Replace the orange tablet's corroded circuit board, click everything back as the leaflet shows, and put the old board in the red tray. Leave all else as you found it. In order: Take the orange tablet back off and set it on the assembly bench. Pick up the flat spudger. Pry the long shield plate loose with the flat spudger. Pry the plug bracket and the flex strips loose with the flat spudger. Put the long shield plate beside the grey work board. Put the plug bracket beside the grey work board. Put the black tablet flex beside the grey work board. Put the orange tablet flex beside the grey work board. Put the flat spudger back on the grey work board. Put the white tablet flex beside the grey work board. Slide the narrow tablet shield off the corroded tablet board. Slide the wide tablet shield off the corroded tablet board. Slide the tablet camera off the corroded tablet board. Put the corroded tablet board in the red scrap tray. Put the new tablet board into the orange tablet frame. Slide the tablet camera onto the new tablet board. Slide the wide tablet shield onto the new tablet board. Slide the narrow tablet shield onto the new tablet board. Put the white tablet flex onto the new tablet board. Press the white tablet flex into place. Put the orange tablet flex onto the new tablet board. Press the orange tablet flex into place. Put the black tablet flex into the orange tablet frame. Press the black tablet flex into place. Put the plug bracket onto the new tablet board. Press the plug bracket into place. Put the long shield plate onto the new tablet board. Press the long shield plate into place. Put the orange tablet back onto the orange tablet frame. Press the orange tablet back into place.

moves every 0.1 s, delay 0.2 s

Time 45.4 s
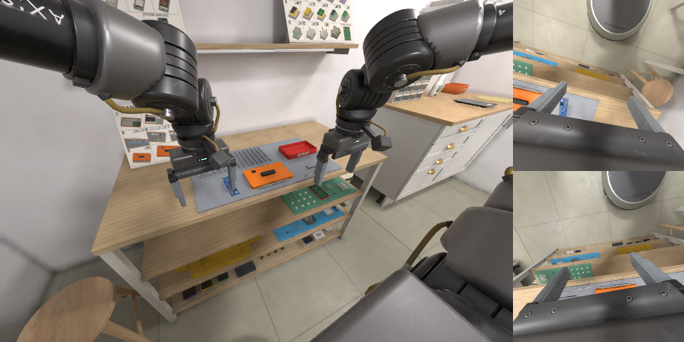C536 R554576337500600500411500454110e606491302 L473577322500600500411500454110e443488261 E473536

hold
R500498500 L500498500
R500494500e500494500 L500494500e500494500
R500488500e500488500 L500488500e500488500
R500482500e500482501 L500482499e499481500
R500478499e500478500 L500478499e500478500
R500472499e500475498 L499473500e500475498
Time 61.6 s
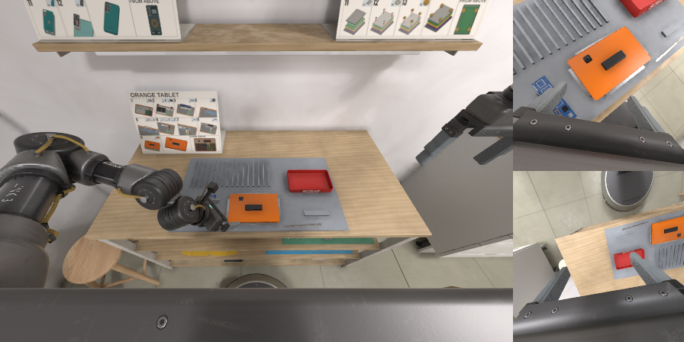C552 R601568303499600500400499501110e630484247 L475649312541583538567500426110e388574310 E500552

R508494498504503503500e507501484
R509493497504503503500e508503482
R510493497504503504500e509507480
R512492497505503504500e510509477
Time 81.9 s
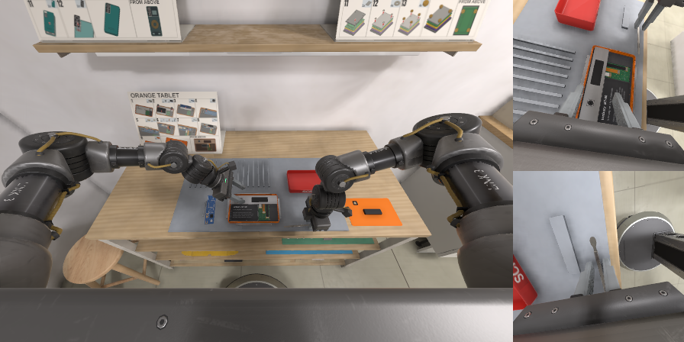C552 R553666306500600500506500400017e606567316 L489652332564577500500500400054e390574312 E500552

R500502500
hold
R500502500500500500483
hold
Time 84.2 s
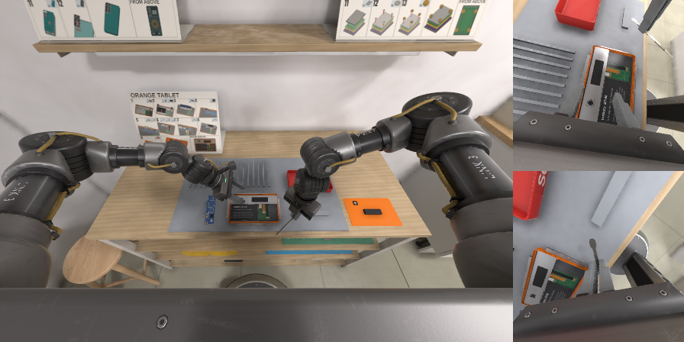C552 R535654310494600492574499433005e595558321 L489652332564577500500500400054e390574312 E500552

R468498506495459502500
R475499505496468501500
R484499503498479501500
R493499501499489500500
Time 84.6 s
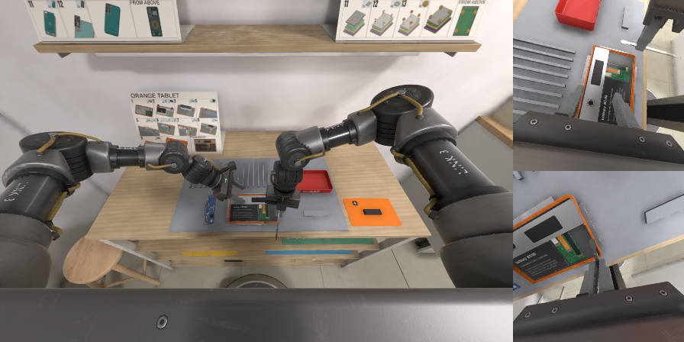C552 R521654312498598482599500486005e578557325 L489652332564577500500500400054e391574312 E500552

hold
hold
hold
hold
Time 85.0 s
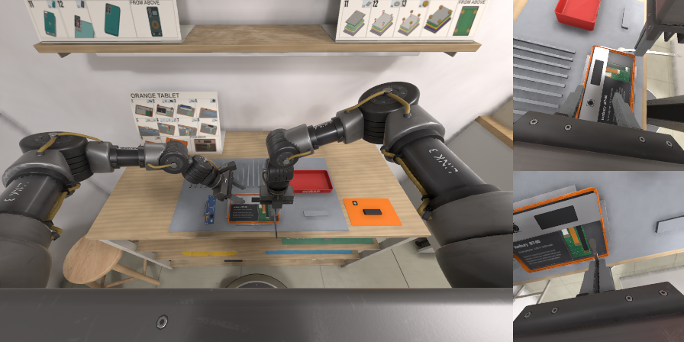C552 R518654313500598481600500501005e571556326 L489652332564577500500500400054e390574312 E500552

R500504501
R500509502
R501516503
R501520504
R501519504
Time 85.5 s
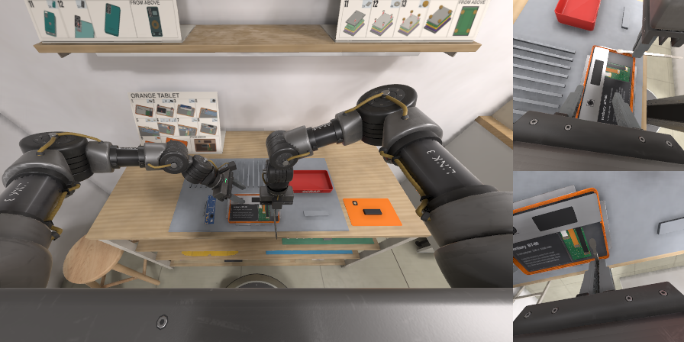C552 R518656313500598481600500500005e571557326 L489652332564577500500500400054e390574312 E500552

R500514503
R500509502
R500505501
R500502503
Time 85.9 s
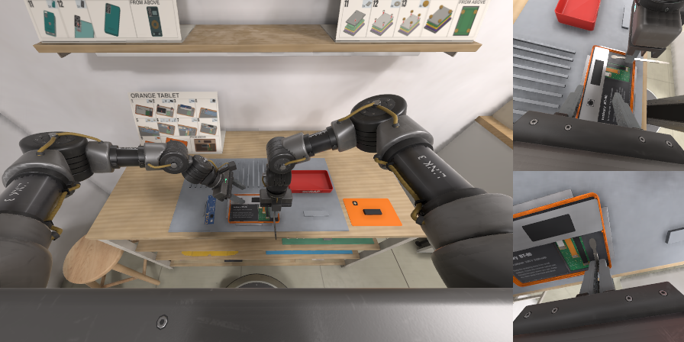C552 R518663314500598481600500500005e570562325 L489652332564577500500500400054e390574312 E500552

R500500505
R500500506
R500500506500500502500
R500500504500501508500
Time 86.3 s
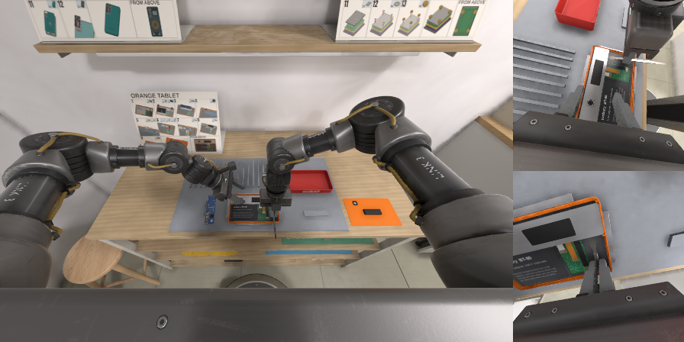C552 R518664316500598481600500500005e570563325 L489652332564577500500500400054e390574312 E500552

R500500501500503516500
R500500499500505523500
R501500499500506527500
R501500500499505526500e561520480
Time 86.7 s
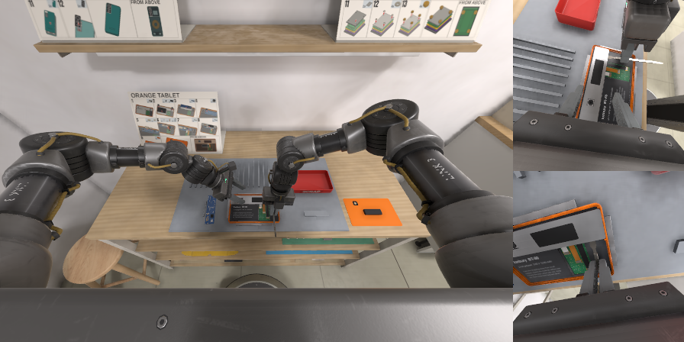C552 R519664317486597481599514498005e578564325 L489652332564577500500500400054e391574312 E500552

R500500500499504521500
R500500500500502508500
R500501500501500495500
R499501499501497484500
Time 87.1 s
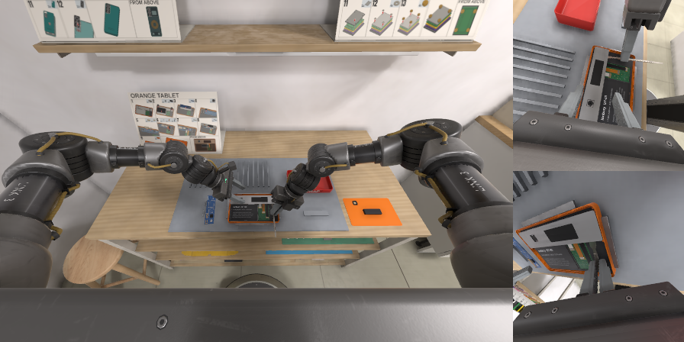C552 R518663317456588483590544492005e600571318 L489652332564577500500500400054e390574312 E500552

R499500500501496480500
R499499500501496478500
R501499500502497479500
R501500499503497481500
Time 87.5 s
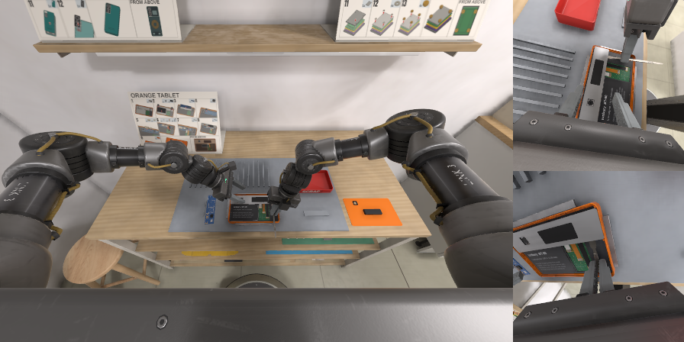C552 R518664317475595483597525496005e592568321 L489652332564577500500500400054e391574312 E500552

R500500500503497485500
R500499502502498491500
R500499504
R501500507
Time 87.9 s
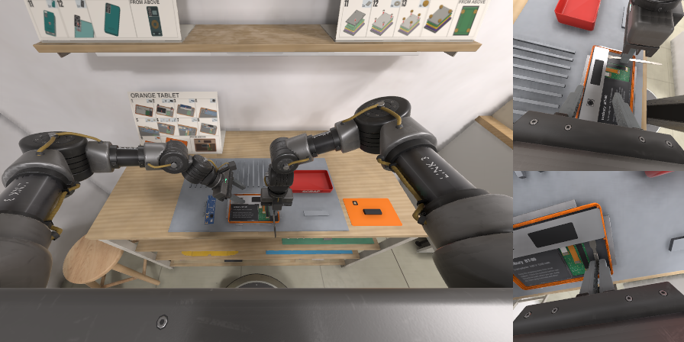C552 R518664317497599485600503500005e573563325 L489652332564577500500500400054e390574312 E500552

R501500509
R500498508502500500500
R499496506504500500500
R499493503507500500500
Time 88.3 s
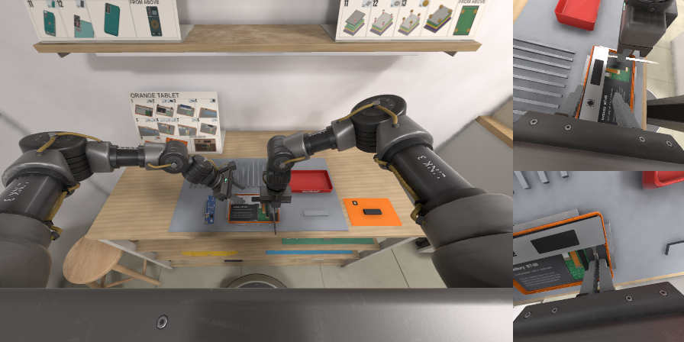C552 R518663320500599486600500500005e570562325 L489652332564577500500500400054e390574312 E500552

R500492501508500500500
R501493500507500500500
R501495501505500500500
R500497501
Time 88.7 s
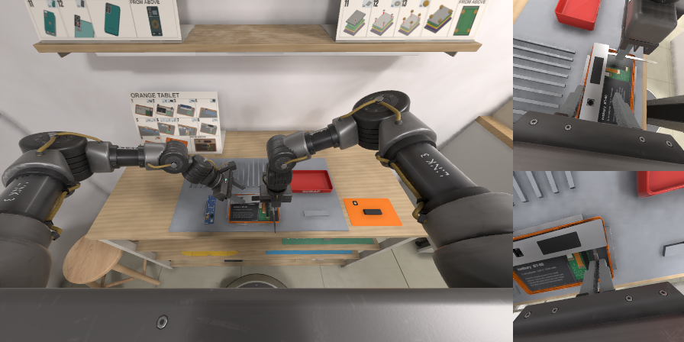C552 R518661321500600495600500500005e570560326 L489652332564577500500500400054e390574312 E500552

hold
hold
hold
hold
hold
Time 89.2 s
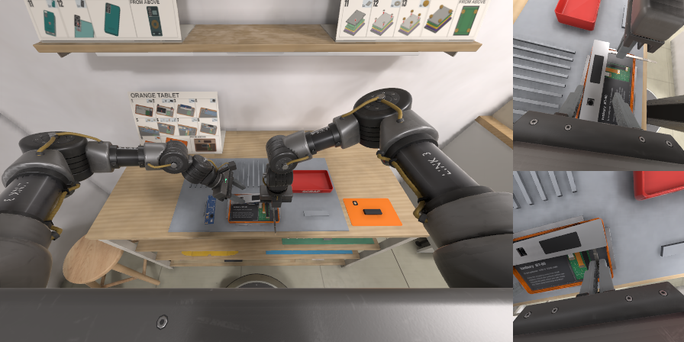C552 R518660322500600498600500500005e570559326 L489652332564577500500500400054e390574312 E500552

hold
L504503501
L509507502500499500500
L516514504501498500500
L520518505501498500500
L519518504500498500500
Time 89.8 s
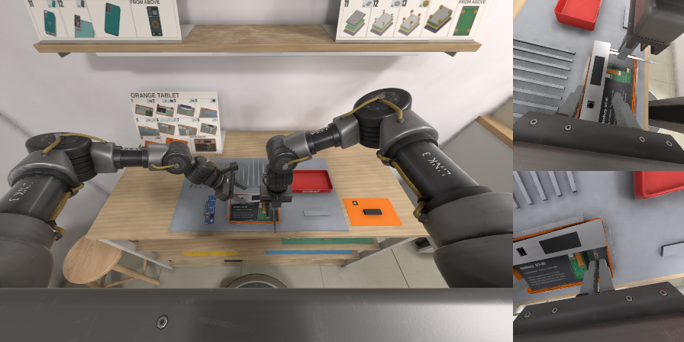C552 R518660322500600498600500500005e570559326 L491654332564577501501500400054e392575312 E500552

L513516503
L506511502
L502507500
hold
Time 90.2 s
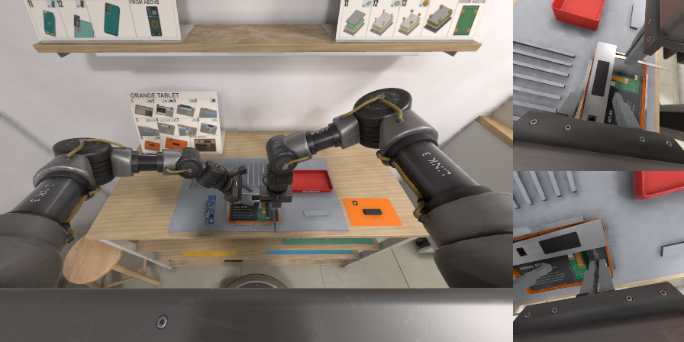C552 R518660321500600498600500501005e570559326 L497661334564577502503500400054e399581314 E500552

hold
L501500500
L501500500500500500496
hold
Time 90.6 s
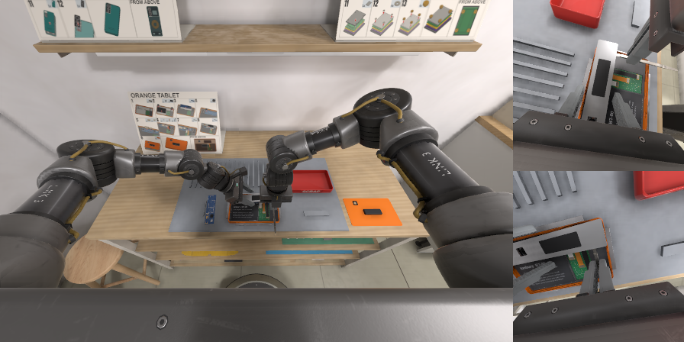C552 R518660321500600498600500500005e570559326 L498662334564577502503500400054e400582314 E500552

hold
L500499500500500500496
hold
L500500500500500500496
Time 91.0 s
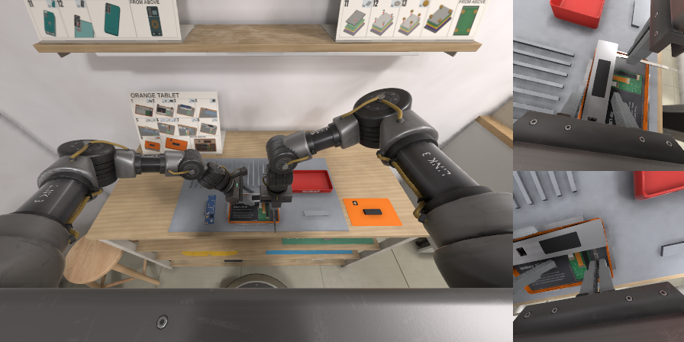C552 R518660321500600498600500500005e570559326 L498662334564577502503500400050e400582314 E500552

hold
L500500500500500500496
hold
L500499500501500500496
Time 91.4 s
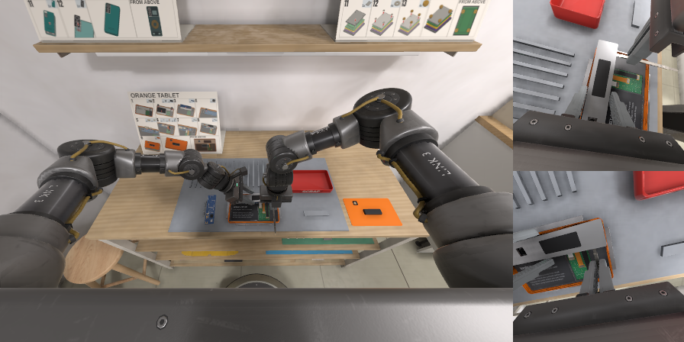C552 R518660321500600498600500500005e570559326 L498662334564577502503500400040e400582314 E500552

hold
L500500499500500500496
hold
hold
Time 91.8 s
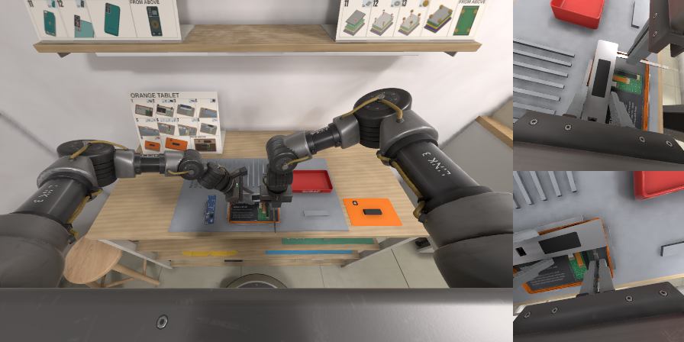C552 R518660322500600498600500500005e570559326 L498662334564577503503501400039e400582314 E500552

L499498500
L498496501500500502500
L497491502501501503500
L496487502501502505500
L495487501501502505500
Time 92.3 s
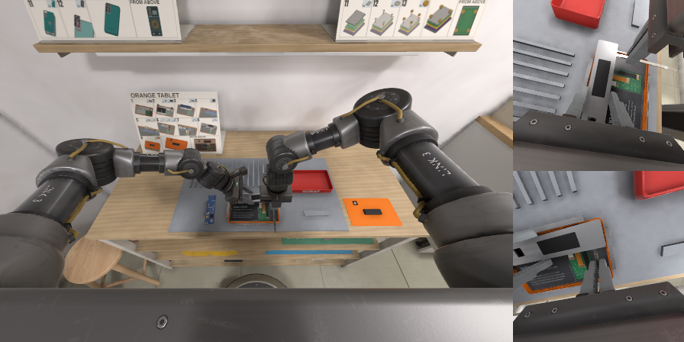C552 R518660321500600498600500500005e570559326 L497661334563578502503501400039e400581314 E500552

L496489501501502505500
L498494501
L499497501
hold
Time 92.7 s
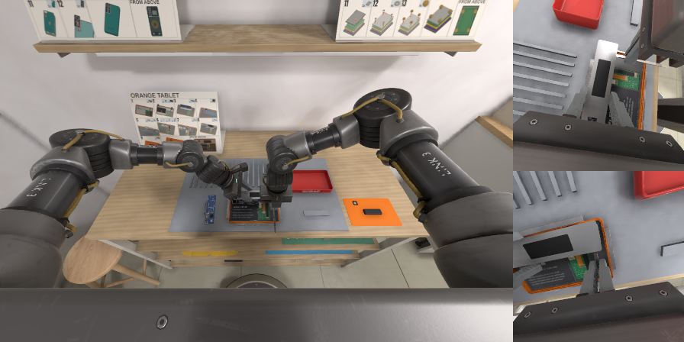C552 R518660322500600498600500500005e570559326 L496656335558581502500502400039e400576316 E500552

hold
L493499503
L485500506
L471500513500500501500e483492494
R499500499 L459501518e478488492
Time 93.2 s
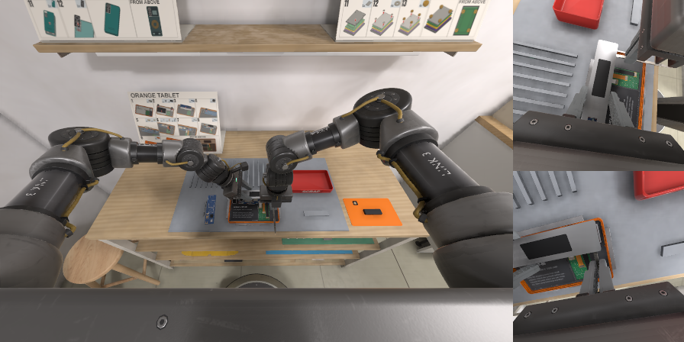C552 R518660321500600498600500500005e570559326 L495656335558582502500502400039e400575316 E500552

R499499496499500500500 L451500523500500501500
R497498492497500500500 L448501523500500501500
R493497487494500500500 L447500524500500502500
R489497484492500500500e491499500 L447501524
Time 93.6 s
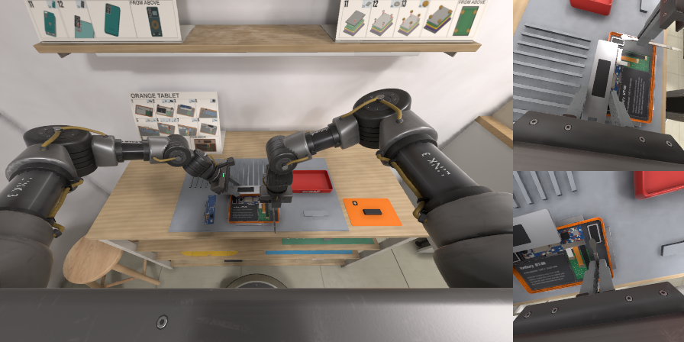C552 R518660321500600498600500500005e570559326 L483656340557582502500502400039e392571313 E500552

R484498486490500500500e486501500 L451504523500499502500
R481500491490500500500e481502500 L455509520
R483502496492500500500e485504499 L465514516500500501500
R488501499495500500500e489503499 L475516512
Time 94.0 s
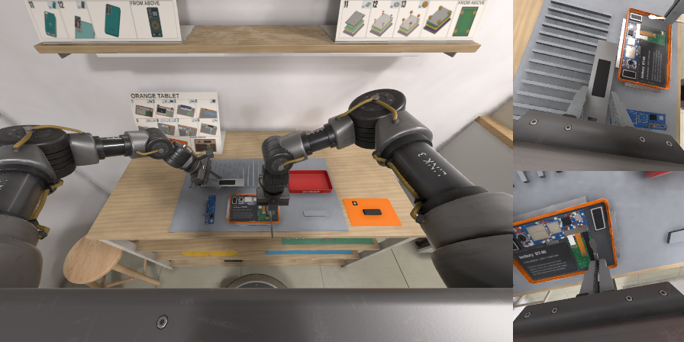C552 R515659316500599490600500500005e567559326 L462657350556583502500502400039e384568309 E500552

R494501500497500500500 L486516506
L494513502
R500500499 L498508501
L500505501500500500513
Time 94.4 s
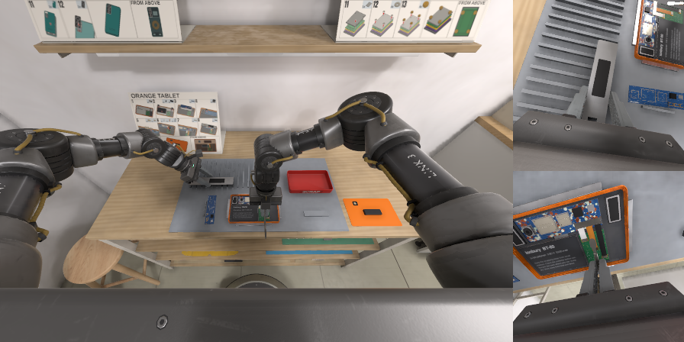C552 R509660315500598479600500500005e562561325 L449663356555584502500502400039e384570308 E500552

hold
hold
hold
L500499500
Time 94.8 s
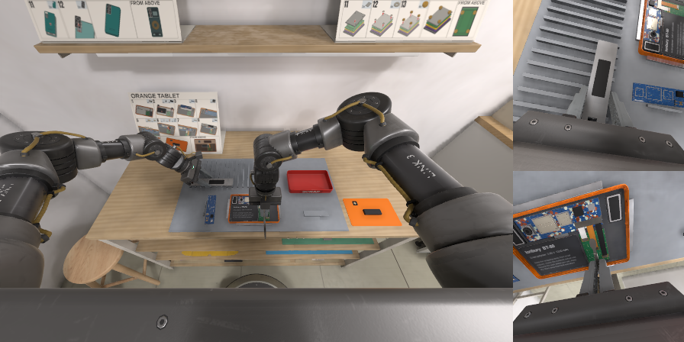C552 R509660315500598479600500501005e562561326 L448665357555583502500502400042e385572309 E500552

L500494499
L500487499
R500499500 L504478498
L510472495500500500496
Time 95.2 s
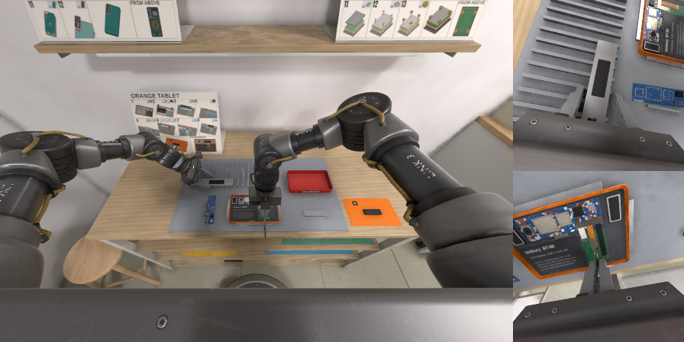C552 R509660314500598479600500500005e562561325 L448665356555584502500502400052e384571309 E500552

L522476487
L534483480500500499496
L544492474499500499496
L549496472499500499500
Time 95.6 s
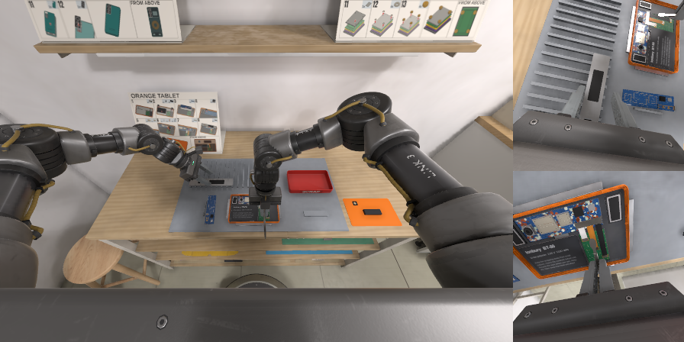C552 R509660315500598479600500500005e562561325 L451657355555584502500502400048e382566308 E500552

L551498471499500499496
L551498470
L549497471499500499496
L546497473e523506512
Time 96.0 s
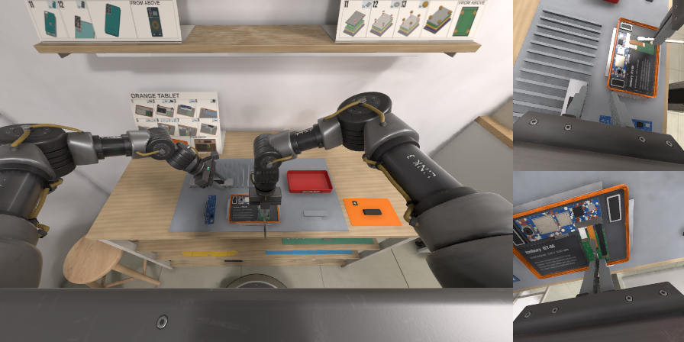C552 R509660315500598479600500500005e562561325 L468654345556583501501501400040e386568310 E500552

L535498480499500499496e519503510
L523499487500500499500
L511499494500500499496
L504500497
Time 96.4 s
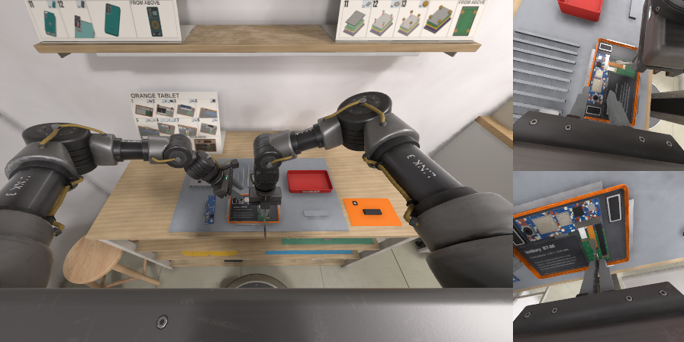C552 R509660315500598479600500500005e561561326 L488652333556583501501500400032e395570315 E500552

L500500500500500500496
hold
hold
hold
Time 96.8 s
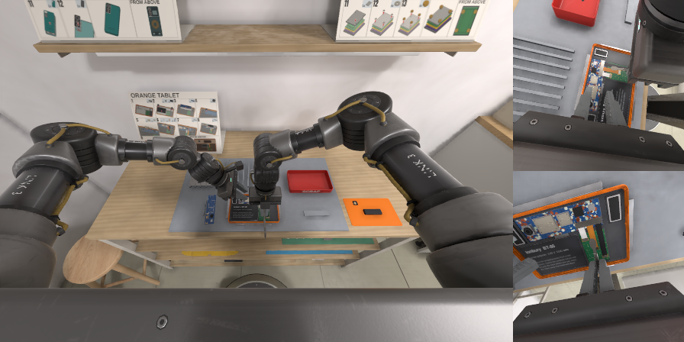C552 R509659315500598479600500500005e562560326 L491652332557582501501500400024e396571316 E500552

hold
R501500500
R501501500 L500500500500500500497
hold
hold
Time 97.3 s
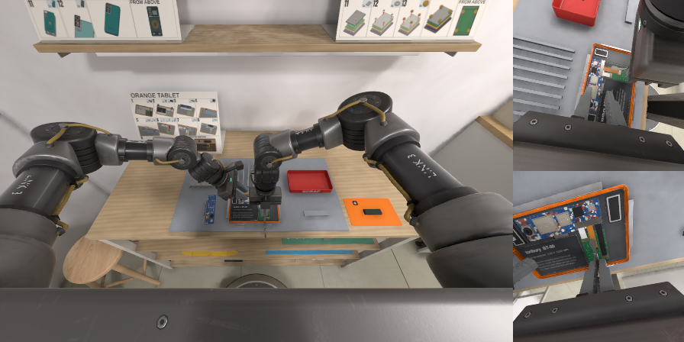C552 R509659315500598479600500500005e562560326 L491652332557582501501500400024e396571316 E500552

hold
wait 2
R500502501500500501500
R500505502500500502500
R500509504500501502500
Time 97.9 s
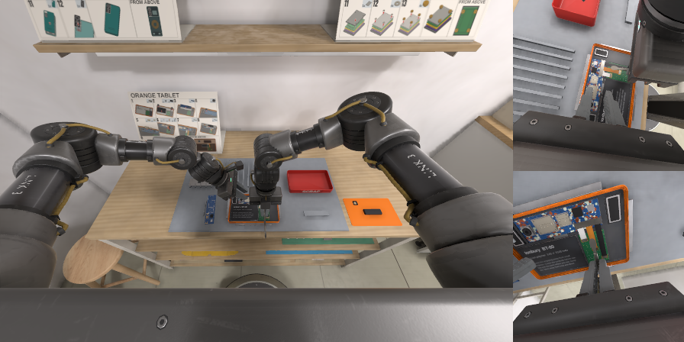C552 R509660315500598479600500501005e562561325 L491652332557582501501500400021e396571316 E500552

R500509504
R500507504500500501500
R500504503
R500502503
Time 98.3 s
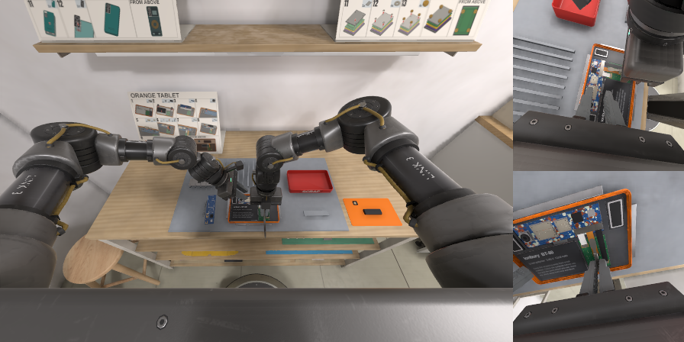C552 R509663316498598479600502500005e563563325 L491652332557582501501500400021e396571316 E500552

R500501503
R500501505
R500501506 L500500500
R500500505
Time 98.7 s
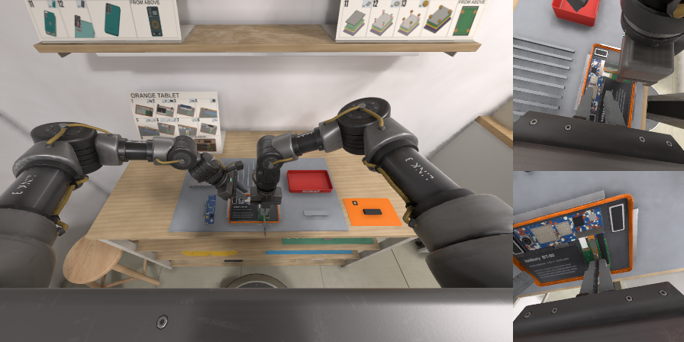C552 R509664317497598479600503500005e563564325 L491652332557582501501500400021e396571316 E500552

R500500504500501501500
R500500502500502507500
R500500501500503514500
R500500501500503518500
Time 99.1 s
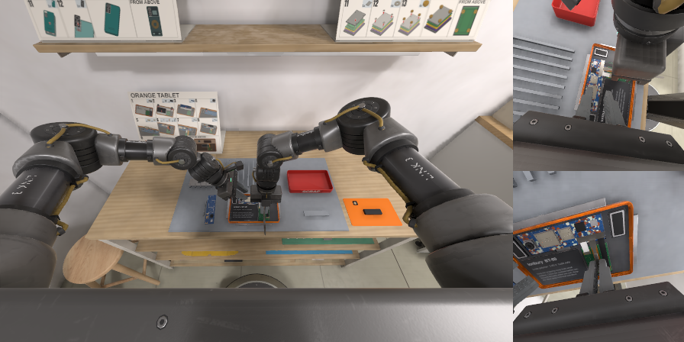C552 R509664319496598479600504499005e563564325 L491652332557582501501500400021e397571316 E500552

R501500501500504517500
R500500501500503511500
hold
R499500500500499494500
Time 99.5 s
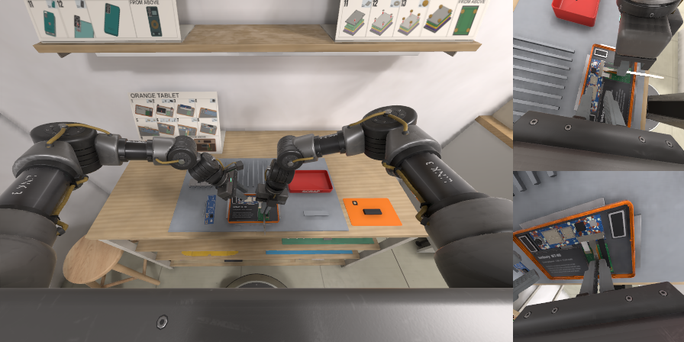C552 R509664319474594480597525495005e578567324 L491652332557582501501500400021e396571316 E500552

R500501500500497487500
R500501500500496483500
R500501499500497483500
R500500496500498489500
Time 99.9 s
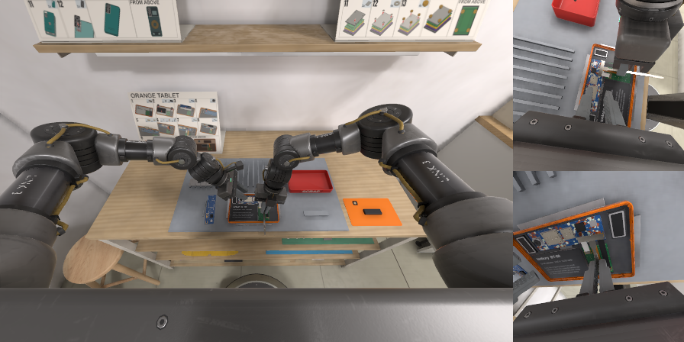C552 R509664319480596480598519496005e575567325 L491652332557582501501500400021e396571316 E500552

R501500493
R503496494500498499500
R506491495500495499500
R512486496500489498500
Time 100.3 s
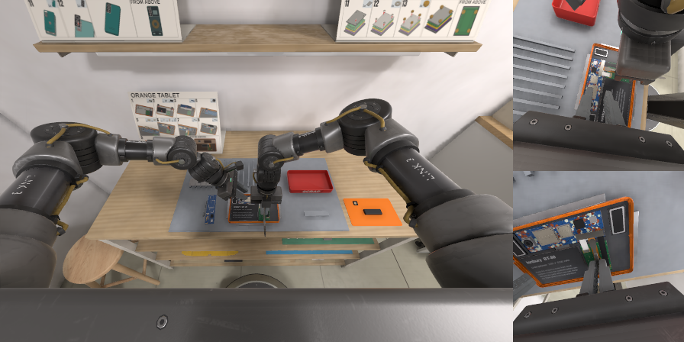C552 R509664317496598479600504500005e564564325 L491652332557582500501500400021e397571316 E500552

R520484496500482497500e501478502
R531487497500474498500e507476502
R541492499500467499500 L501500500
R547497501500463500500 L504501500500500504500
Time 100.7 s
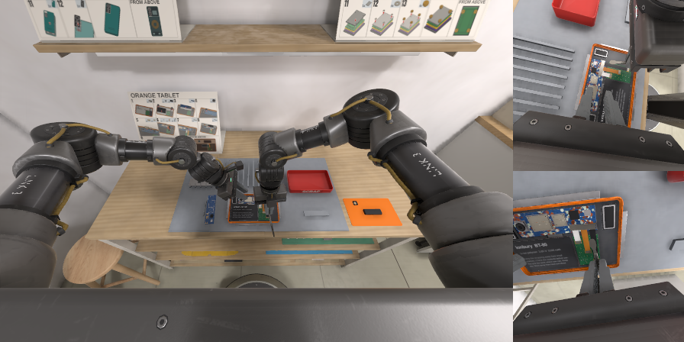C552 R515658316503598480598501518005e565559326 L491652332557582501501500400021e397571316 E500552

R548498504500462500500 L509502500500500510500
R547499506500461499500 L516503499500501520500
R546499508500461499500 L522505498500501527500
R543499508499461500500e524496497 L525505499500500532500
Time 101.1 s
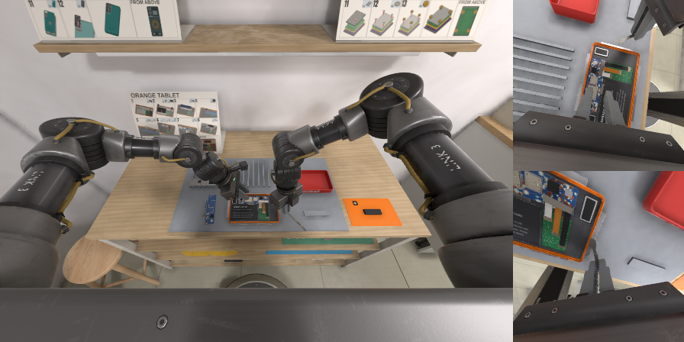C552 R533657317512598484578500563005e572552326 L493653332550587500501500400021e401569318 E500552

R542498510499461500500e534504496 L524504499500499532500
R539499510500462500500e533504495 L519501499501500526500
R534499510500465500500e526497495 L512500499501500518500
R524499508500473499500e517497496 L504500499
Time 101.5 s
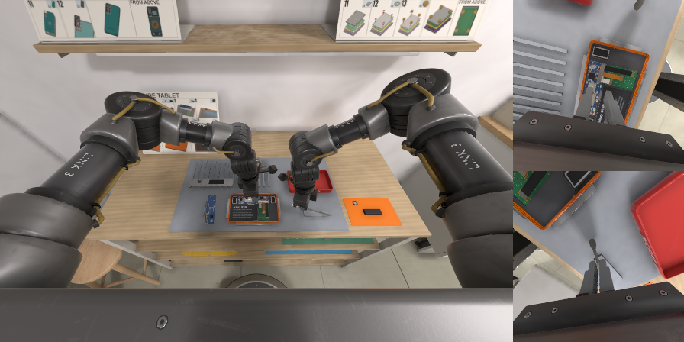C552 R550657320519598492534501594005e581549325 L502655331511599500500500400021e435560326 E500552

R514499506500482499500e515500497
R506499503500491500500e510503497 L498500500500500501500
hold
R501501499
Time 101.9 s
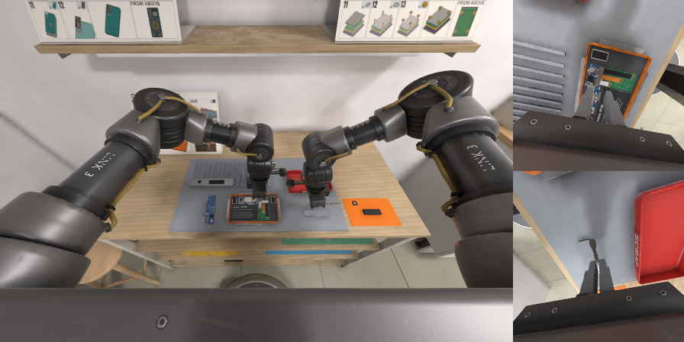C552 R559658323521598499501501600005e590550323 L504656331500600501500501400021e451559325 E500552

hold
hold
R499500500
L500500500
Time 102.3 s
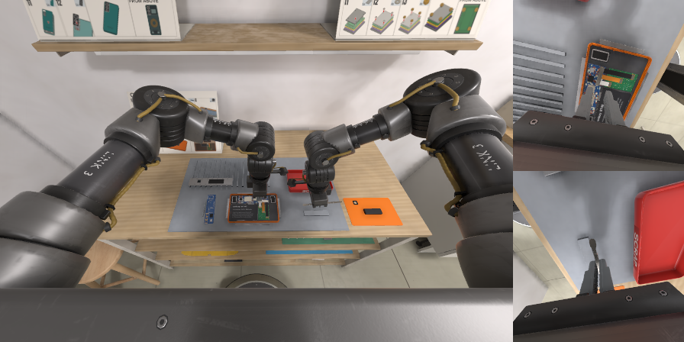C552 R559656323520598500500501600005e591549322 L504654331499600501500501400021e451557325 E500552

R499500501
hold
hold
hold
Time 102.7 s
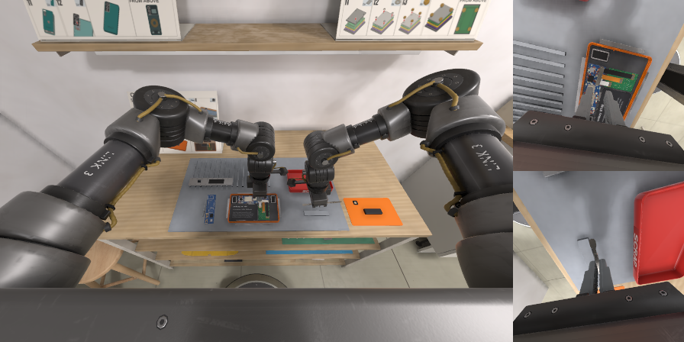C552 R559656324520598499500501600005e591549322 L504654331500600500500500400021e451557325 E500552

L504504500500500498500
L509510501500500496500
L514517501500499493500
L517521501500499492500
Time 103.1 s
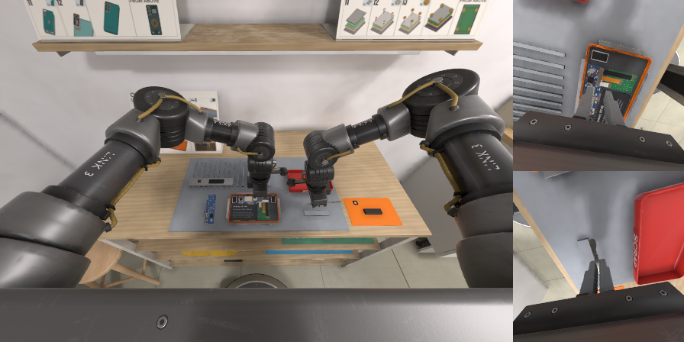C552 R559656324520598500500501600005e591549323 L505655331501600500500500400021e451558325 E500552

L514520500500500493500
L509517500
L503512500500500498500
L501507500
